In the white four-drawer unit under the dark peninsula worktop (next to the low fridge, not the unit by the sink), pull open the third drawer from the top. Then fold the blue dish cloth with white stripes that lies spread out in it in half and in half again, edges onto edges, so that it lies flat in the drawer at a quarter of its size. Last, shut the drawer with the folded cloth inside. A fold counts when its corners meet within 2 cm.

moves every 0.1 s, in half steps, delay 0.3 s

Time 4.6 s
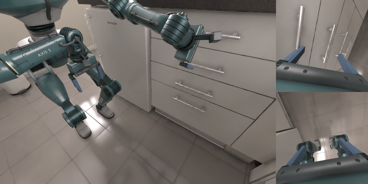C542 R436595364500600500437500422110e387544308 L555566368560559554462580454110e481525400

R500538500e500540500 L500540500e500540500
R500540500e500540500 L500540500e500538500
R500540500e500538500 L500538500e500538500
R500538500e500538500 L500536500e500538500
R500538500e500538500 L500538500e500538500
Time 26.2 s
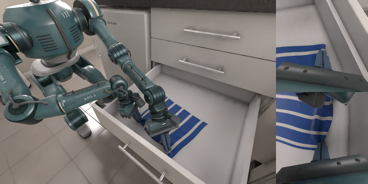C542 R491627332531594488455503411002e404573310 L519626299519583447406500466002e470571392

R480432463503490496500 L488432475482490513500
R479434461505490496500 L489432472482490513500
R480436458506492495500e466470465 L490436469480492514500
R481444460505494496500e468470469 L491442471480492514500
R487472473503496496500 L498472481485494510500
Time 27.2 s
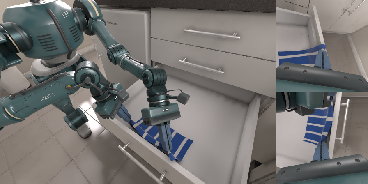C542 R483602316538592496468509406002e393564297 L515601288512568427415469457002e469571392

R539536544487500510500 L538538546502502504500
R536528543487500510500 L536528543
R528518535490500507500 L530520535501500502500
R517512523494500505500 L519512522501500502500
R509506509 L509506509
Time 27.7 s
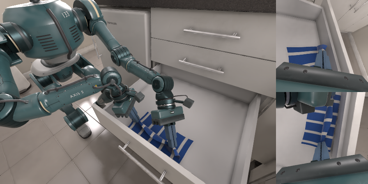C542 R492615325529595486468496405002e407566309 L524614298509569428415467458002e473576398

R504502503 L504502503
hold
hold
hold
R504504503 L504502503
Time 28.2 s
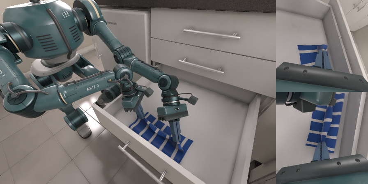C542 R495617330526595483468491406002e411566313 L527617302508569428415467458002e474576399

R509508509497500499500 L508506507502500499500
R515514517494498501500 L515512513
R519518522493498499500 L521516517501500497500
R526522527493498499500 L527522520503500496500
R527524529491500500500 L527522520503500496500
R527524529491500500500 L527520520
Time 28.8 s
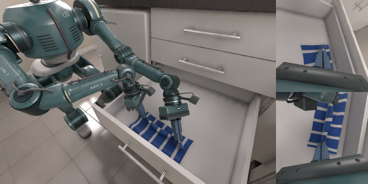C542 R498620333526594480469488406002e414567317 L530619305509570429415468458002e476576400

R524522526493498499500 L525520519501500497500
R518516518495498498500 L518514514
R510510513497500499523 L511508508501500497523
L506504504
hold
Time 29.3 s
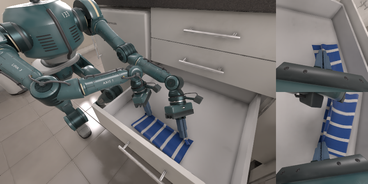C542 R505626339527593473469482407002e421568327 L537624310510570430414471458002e479573401

hold
hold
hold
R500500500 L500500500
R504500505503500496500 L502502504505500497500
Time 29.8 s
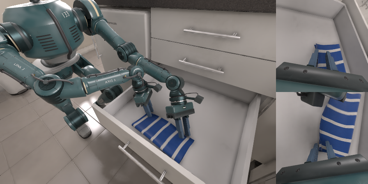C542 R505626340527593473469482407025e421568328 L538625310511571430414472458025e480572402

R509502509507500492500 L506504508512500492500
R511502515513500490500e493504490 L512506512517500485500
R516502519518500487500e490506489 L515506517522500481500
R518500518519500484500 L515504517524500480500
R515496517517500485500 L512502516524500480500
R505482506513500490500 L503484505515500486500
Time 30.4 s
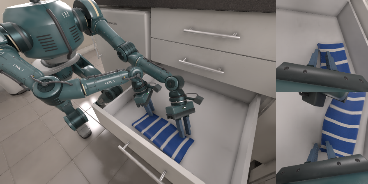C542 R508627343534592481468492406025e420569327 L540626313518577439412485455025e479572401

R496466497508500494500 L495468494510500493500
R491462491 L490464489
R491470491 L491470491
R495484494 L496484495
hold
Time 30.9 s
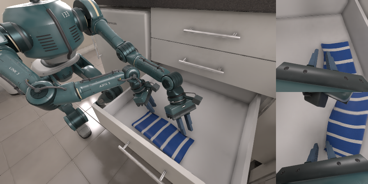C542 R509621344542590491468505405025e417570322 L540620314527582450411501454025e479572400

hold
R500500500
R500500500500498500500
R496498497498494501500 L496500502501504497500
R493496494497490504500 L493500503503508496500
R489492490496482506500 L486498507505516497500
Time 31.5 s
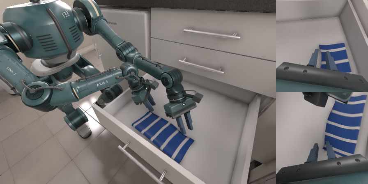C542 R508619344541590490468505405025e416569321 L540618313527582450411501454025e478571400

R483488484497474508500 L480498509508524498500
R478488482496468511500 L477498511509528496500
R478486482496466511500 L475496512509530496500
R478486482494466512500e491478477 L475496512509530496500
R477486480494466512500 L475498512509530496500
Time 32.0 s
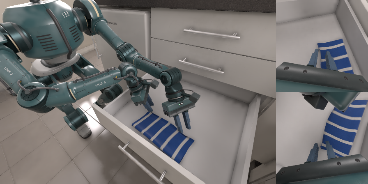C542 R505617341538592495484501401025e414567317 L536618314522584450406505467025e478575402

R477486480494466512500 L475498512510530498500
R477486480496466511500 L476496514510530498500
R477486480494464512500 L476496514509530496500
R477486480494464512500 L474498515511530495500
R477486480494466512500 L474498515511530495500
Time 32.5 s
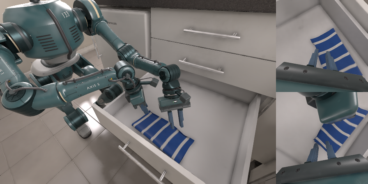C542 R499613336529596501516496401025e412562311 L530617318511587453401510496025e479577404

R477488480494468512500 L472498516509530496500
R479496483494466512500 L464500526510530498500
R478508486497466512500 L453500536510530498500
R480520490497466512500 L441504548509530496500
R483528493494466512500 L432506557509530496500
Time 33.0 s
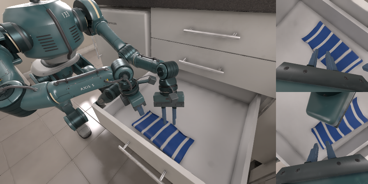C542 R493609331518598504547495412025e411558309 L522616322503591459404514525025e480580407

R484532494494466510500 L431506559509528496500
R486528493495470509500 L436506552509526496500
R489520496497478508500 L452504538508520498500
R493512499498488505500 L470504525504512500500
R496506500498494501500 L486502513503506501500
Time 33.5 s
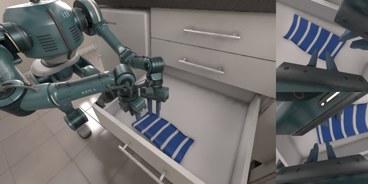C542 R487615328506600504573498432025e412559310 L506617336497594467415515551025e477592419

hold
R499500498500500500500
R502500499
hold
hold
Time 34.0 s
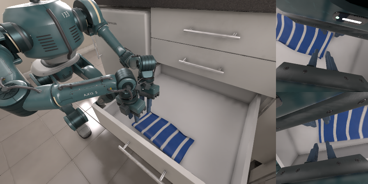C542 R486618328503600503579499439025e412560310 L500618341494595470420513558025e476594422

hold
R500504500 L501508502502498499500
R498508501497500499500 L502518504504498500500
R499510503496500497500 L505532506508498503500
R500510504496500497500 L506538508511498504500
R500514504496500497500 L505538506510496502500
